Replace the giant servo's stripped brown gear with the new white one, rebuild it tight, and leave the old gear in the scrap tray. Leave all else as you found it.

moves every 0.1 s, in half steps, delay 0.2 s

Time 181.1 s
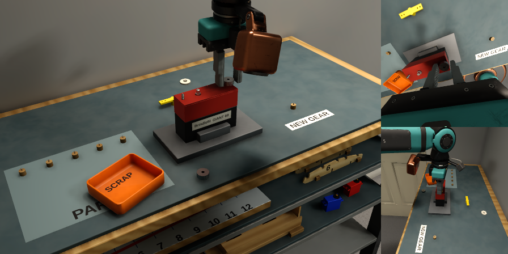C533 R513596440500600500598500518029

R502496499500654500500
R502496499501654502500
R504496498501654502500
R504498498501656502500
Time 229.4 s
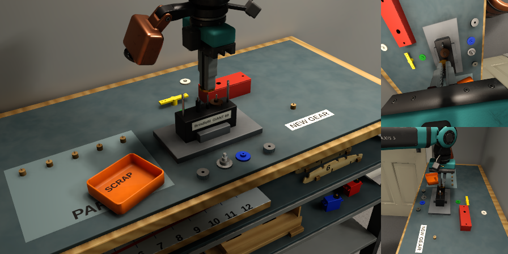C533 R502594439499600500547500412008

R487568607
R492606574502500499500
R497628541
R499630518
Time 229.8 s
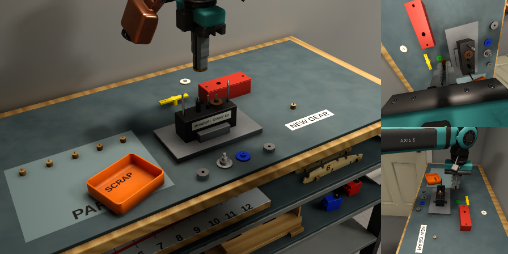C533 R499598457500600499547500412008

R502612505
R503586501
R504554498
R504532498
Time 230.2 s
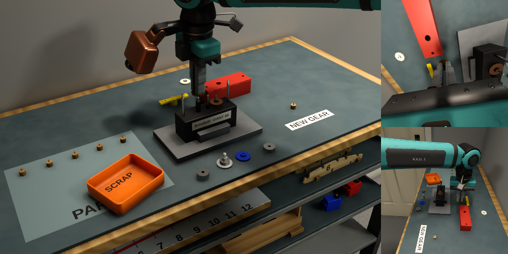C533 R499617461500600500547500412008

R502514499
R502506499500500500514
R502500499
hold
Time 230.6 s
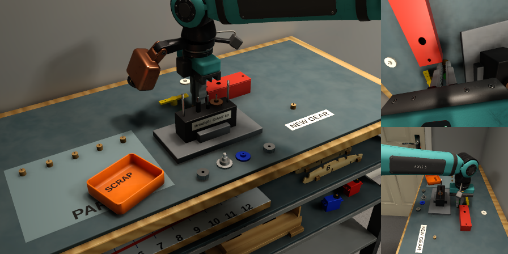C533 R499622461500600500547500412008

hold
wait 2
R502482499
R502464499
R504434498
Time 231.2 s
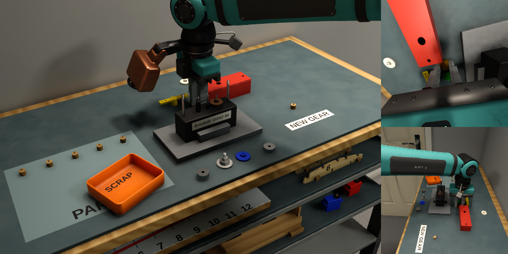C533 R499623461500600500547500412022

R505408496
R510388482
R515384465
R526396436
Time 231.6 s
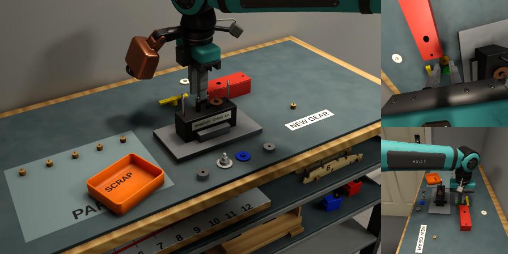C533 R499611460500600500547500412022

R533418413
R539446397
R539470397
R532486415
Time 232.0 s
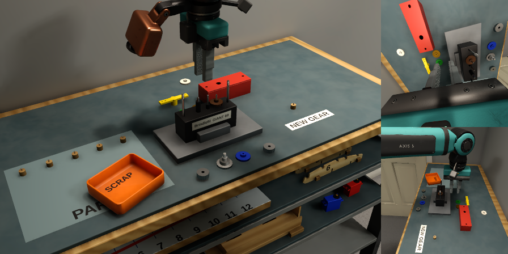C533 R503598449500600500547500412022

R524492436
R515496460
R512496477
hold
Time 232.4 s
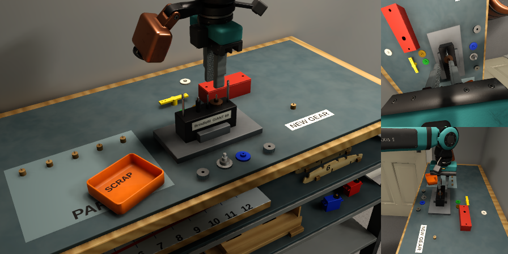C533 R507596438500600501547501412022

hold
R503496497
hold
hold
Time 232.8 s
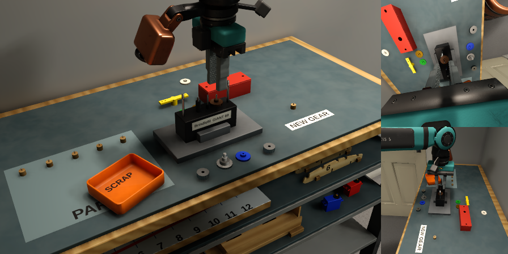C533 R507596437500600500547500412022

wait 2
R502514499
R502530499
R502544499
R502546499
R504536498
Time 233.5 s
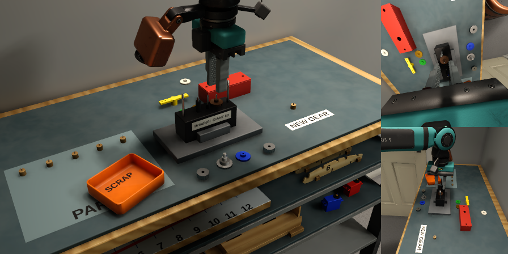C533 R507599437500600500547500412022

R504522498
hold
hold
hold
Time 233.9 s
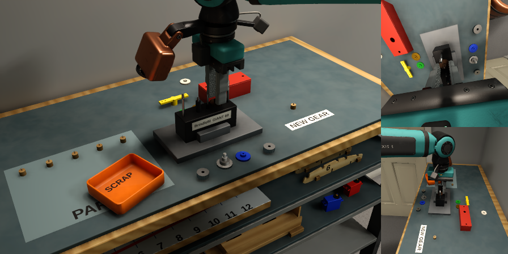C533 R507605437500600500547500412022

R502498499500500500478
hold
hold
hold
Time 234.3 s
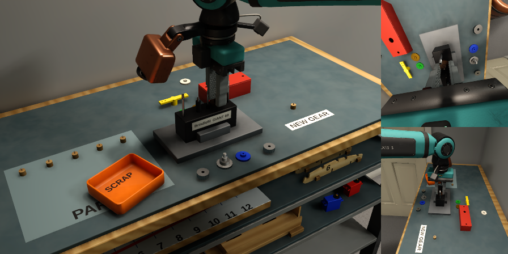C533 R507605437500600500547500412008

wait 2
R502482499
R502466499
R502450499
R504440498
R498438495
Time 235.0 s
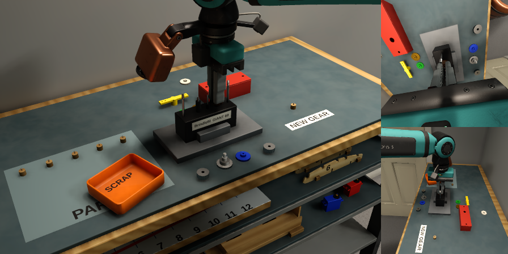C533 R507603437500600500547500412007

R489438485
R465450461
R439464438
R416480415
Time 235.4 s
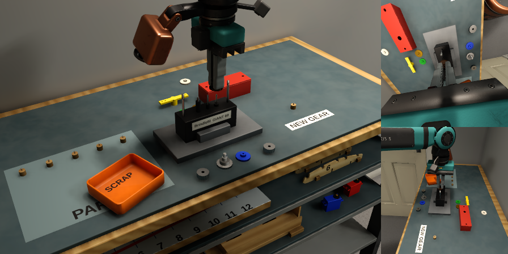C533 R506594436500600500547500412007

R401490402
R396494396
R394496392
R394498392
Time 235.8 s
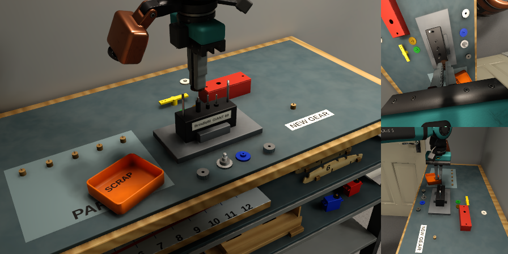C533 R493591424500600501547500412007

R392502393
R397522398
R407546406
R430578428
